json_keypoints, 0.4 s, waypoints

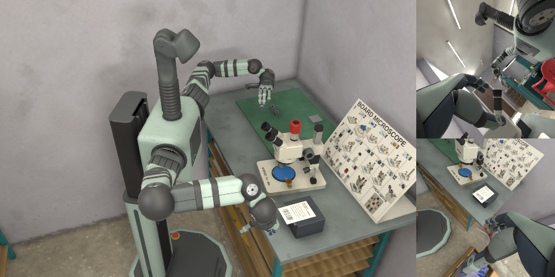R 379 -306 253, -48 5 -88, 71 60 -36, 81, tips 13 -10 103, 18 89 104, 3 90 105, -11 90 102. L 335 316 260, 6 -81 -58, -2 58 -81, 60, tips 13 -3 104, 20 -76 105, 6 -76 105, -8 -34 56. Base. Camera 426 -1034 1209, -18 75 -64, 98 21 -4
{"right": {"points": [436.0, -311.8, 358.7, 342.7, -336.1, 271.3, 414.6, -275.4, 235.6], "thumb": [12.5, -10.3, 103.3], "index": [17.7, 89.0, 104.3], "middle": [3.3, 89.5, 105.3], "ring": [-10.5, 89.9, 102.2]}, "left": {"points": [327.5, 413.8, 329.2, 334.0, 339.6, 226.9, 335.8, 293.0, 292.4], "thumb": [12.7, -2.8, 104.4], "index": [20.4, -75.8, 105.1], "middle": [5.6, -75.8, 105.4], "ring": [-8.3, -34.2, 55.5]}, "base": [0.0, 0.0, 0.000]}

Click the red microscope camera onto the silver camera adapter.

{"done": true}
